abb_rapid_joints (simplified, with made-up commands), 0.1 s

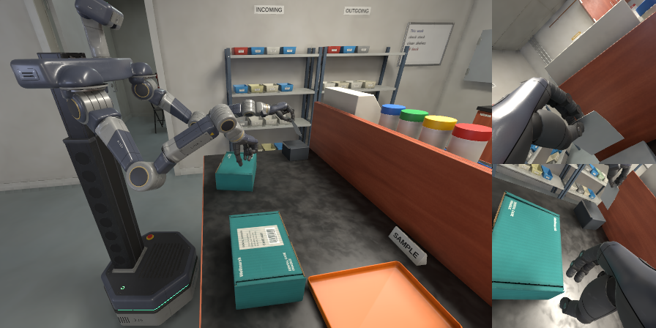R joints 30 52 -35 78 62 -89 -40, 576 -155 973, 5 8 -100, 52 85 9, 30, tips 15 24 125, 24 69 125, 7 70 125, -10 40 67, -22 39 60. L joints 7 56 -27 51 -30 -34 52, 822 208 1037, 68 16 -71, -69 -16 -70, 0, tips 16 -41 123, 23 -52 125, 6 -52 124, -10 -42 56, -22 -42 51. Torso joints 580. Base. Camera 594 -939 1337, -1 90 -44, 100 1 -2
T_ROB_R: MoveAbsJ [29.8,52.5,-35.4,77.8,61.7,-88.6,-39.6], v10, fine, tool0;
T_ROB_R: g_MoveTo 30.3;
T_ROB_R: Set_thumb [14.7,24.0,124.5];
T_ROB_R: Set_index [23.6,69.0,125.2];
T_ROB_R: Set_middle [6.5,69.6,125.4];
T_ROB_R: Set_ring [-9.7,40.2,66.5];
T_ROB_R: Set_little [-21.7,38.9,60.0];
T_ROB_L: MoveAbsJ [7.3,56.5,-27.2,51.0,-30.1,-34.4,51.7], v10, fine, tool0;
T_ROB_L: g_MoveTo 0.0;
T_ROB_L: Set_thumb [15.8,-40.6,123.3];
T_ROB_L: Set_index [23.5,-52.3,124.7];
T_ROB_L: Set_middle [6.5,-52.4,124.4];
T_ROB_L: Set_ring [-10.5,-42.3,56.1];
T_ROB_L: Set_little [-22.0,-41.9,51.0];
Set_torso [580.3];
Set_base [0.0,0.0,0.0];

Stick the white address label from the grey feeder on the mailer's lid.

T_ROB_R: MoveAbsJ [29.9,52.4,-35.4,78.0,61.7,-88.7,-39.6], v10, fine, tool0;
T_ROB_R: g_MoveTo 30.5;
T_ROB_R: Set_thumb [14.6,23.8,124.5];
T_ROB_R: Set_index [24.1,69.1,125.3];
T_ROB_R: Set_middle [6.0,69.6,125.4];
T_ROB_R: Set_ring [-9.8,41.0,66.0];
T_ROB_R: Set_little [-21.4,39.0,60.3];
T_ROB_L: MoveAbsJ [8.6,52.3,-28.1,59.2,-28.0,-36.7,48.3], v400, fine, tool0;
T_ROB_L: Set_thumb [15.9,-48.0,120.4];
T_ROB_L: Set_index [22.3,-48.6,123.0];
T_ROB_L: Set_middle [5.8,-49.4,123.0];
T_ROB_L: Set_ring [-10.7,-42.6,55.8];
T_ROB_L: Set_little [-21.5,-41.5,51.2];
